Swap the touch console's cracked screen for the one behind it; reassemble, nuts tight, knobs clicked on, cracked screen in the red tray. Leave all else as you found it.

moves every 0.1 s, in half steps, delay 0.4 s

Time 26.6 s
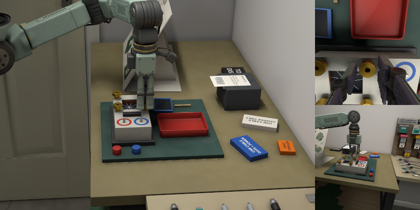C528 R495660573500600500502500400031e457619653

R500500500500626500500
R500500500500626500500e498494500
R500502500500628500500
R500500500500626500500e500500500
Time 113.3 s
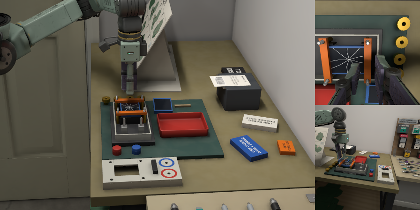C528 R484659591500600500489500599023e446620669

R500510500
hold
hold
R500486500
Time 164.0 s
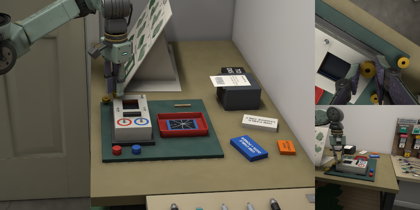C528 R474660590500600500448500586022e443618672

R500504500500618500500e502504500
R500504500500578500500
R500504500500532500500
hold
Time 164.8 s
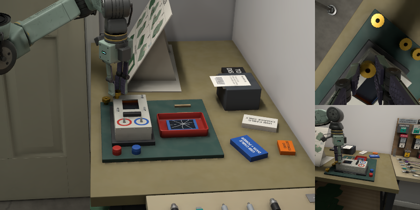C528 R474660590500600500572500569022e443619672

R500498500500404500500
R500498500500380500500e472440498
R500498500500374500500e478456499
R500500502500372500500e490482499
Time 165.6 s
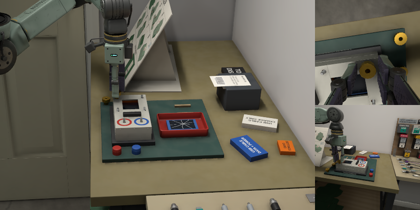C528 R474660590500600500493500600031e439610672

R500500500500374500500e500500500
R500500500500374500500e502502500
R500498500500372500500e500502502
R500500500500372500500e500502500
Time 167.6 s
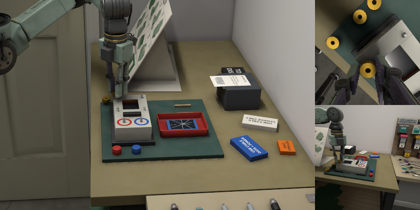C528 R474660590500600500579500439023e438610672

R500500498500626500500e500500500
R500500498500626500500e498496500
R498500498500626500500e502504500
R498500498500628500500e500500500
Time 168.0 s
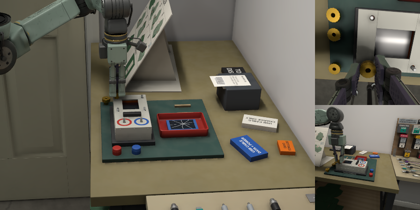C528 R474660590500600500507500400022e443618672

R498500500500628502500e502502498
R498500500500626502500e498496500
R498500500500628500500e498494500
R498500500500626500500e502502498
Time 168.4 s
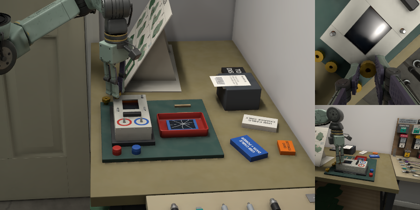C528 R474660590500600500427500432022e442618672

R498500500500628500500e500498498
R498500500500630500500e500502500
R498500500500626500500e498496500
R498500500500628500500e504508500
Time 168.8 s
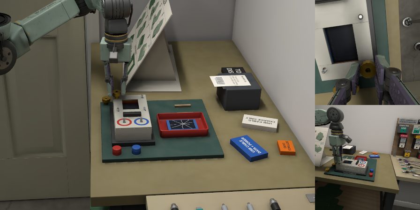C528 R474660590500600500401500513022e442618672

R498500502500624500500e502502498
R498500502500624500500e500502500
R498500502500626500500e498498500
R500500502500626500500e498496500
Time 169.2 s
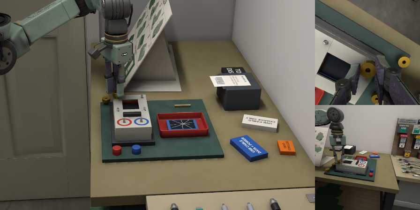C528 R474660590500600500450500586022e442618672

R500500502500620500500e500502500
R500500502500578500500
R500500502500532500500
hold
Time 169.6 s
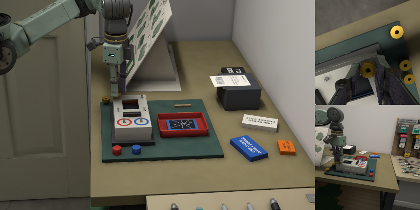C528 R474660590500600500535500594022e443618672

hold
R500500502500498500510
R500500502500490500509
R500500500500448500500
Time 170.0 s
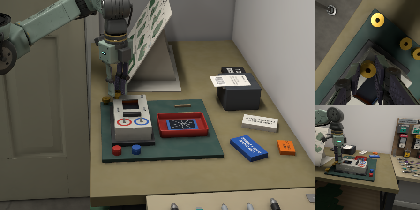C528 R474660590500600500573500568022e443619672

R500500500500404500500
R500498500500380500500
R500498500500374500500e480458499
R500500500500372500500e486470497
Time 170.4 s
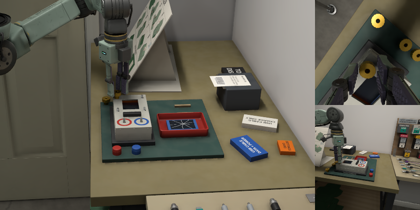C528 R474660590500600500569500573032e443619672

R500500500500374500500e498494500
R500500500500372500500e502504500
R500500500500374500500e502504500
R500500500500374500500e500502500
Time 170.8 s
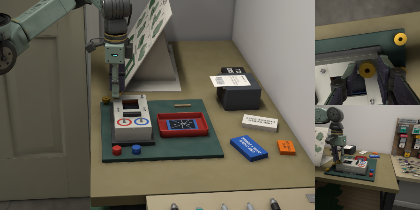C528 R474660590500600500493500600031e439611672

R500500500500372500500e500502502
R500500500500372500500e500502502
R500500500500376500500e500502502
R500500500500372500500e496494500
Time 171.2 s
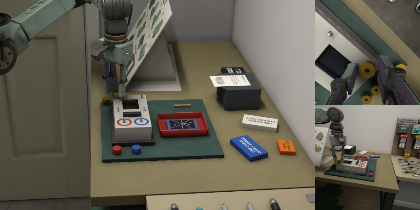C528 R474660590500600500412500547031e439610672

R500500500500374500500e500500500
R500500500500374500500e502504500
R500500498500374500500e500500500
R500500500500374500500e500500500
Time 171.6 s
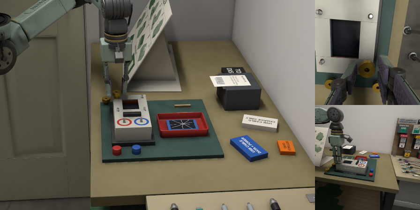C528 R474660590500600500404500471031e439610672

R500500500500372500500e500500500
R500502500500374500500e502504500
R500500500502372500500e502500498
R500500500500374500500e500498498
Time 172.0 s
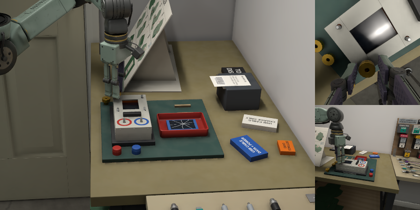C528 R474660590500600500463500407031e438610672

R500500500500384500469e502506500
R500500500500426500500
R500500500500478500500e506510500
R500498500500544500500
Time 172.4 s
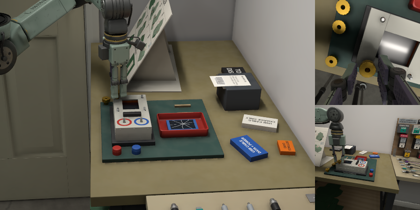C528 R474660590500600500550500413031e439610672

R500498500500596500500
R500498500500622500500
R500498498500626500500e512524499
R500498498500628500500e504508498
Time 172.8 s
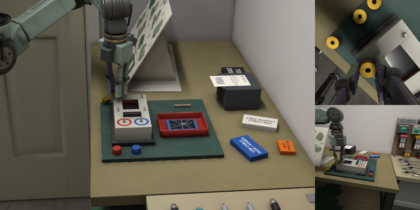C528 R474660590500600500579500439023e439611672

R500498498500628500500e502504500
R500498498500626500500e498496502
R500498498498626500500e500500500
R500498498500628500500e498494500
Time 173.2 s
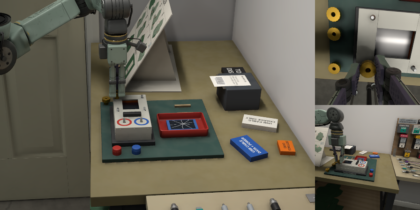C528 R474660590500600500507500400022e443618672

R498498498500626500500e500498500
R498498498500628500500e498496500
R498498498500628502500e498494500
R498498498500628502500e502500498
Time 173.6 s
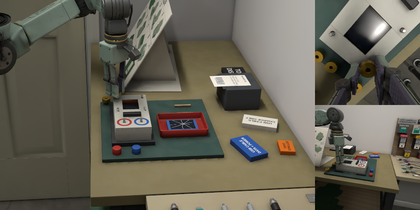C528 R474660590500600500427500431022e443618672

R498498498500628502500e498496502
R498498498500626502500e504508500
R498498500500626502500e500500500
R498498500500628502500e502504500
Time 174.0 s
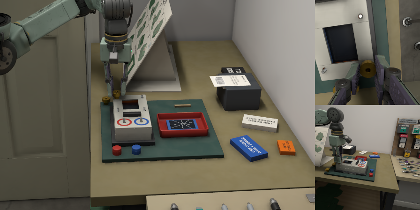C528 R474660590500600500401500514022e442618672

R498498500500628500500e498496500
R498498500500628500500e500496498
R498498500500624500500e500498500
R498498500500624500500e502504500
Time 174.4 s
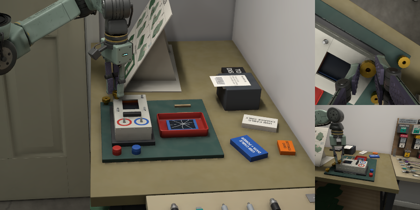C528 R475660590500600500448500586022e443619672

R498498502500620500500e500502500
R498498502500580500500
R500498502500532500500
hold
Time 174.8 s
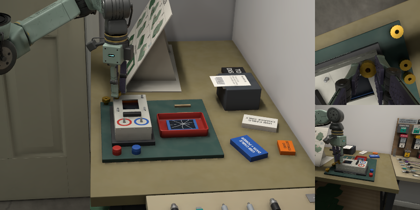C528 R474660589500600500534500594022e443619672

hold
R500498502500498500510
R500498502500490500509
R500500500500448500500
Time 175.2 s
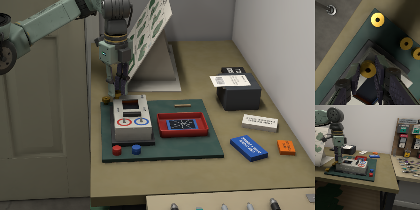C528 R474660589500600500573500569022e443619672

R500502500500402500500
R500500500500376500500e472440498
R500498500500374500500e480458499
R500500500500374500500e490480497
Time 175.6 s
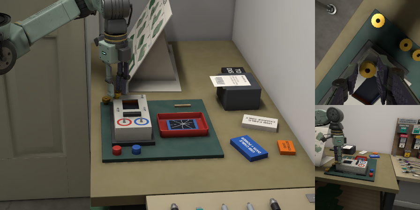C528 R474660590500600500563500577031e442618672

R500502500500374502500e500502500
R500500500500374500500e500500500
R500498500500374500500e498496500
R500500500500372500500e500500502
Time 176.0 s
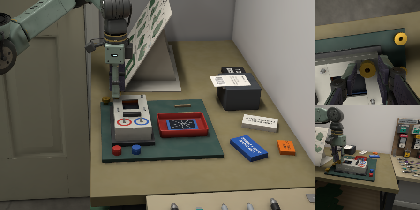C528 R474660590500600500481500598031e439610672

R500500500500372500500e500502502
R500500500500374500500e502504500
R500500500500376500500e500502500
R500500500500374500500e496494500
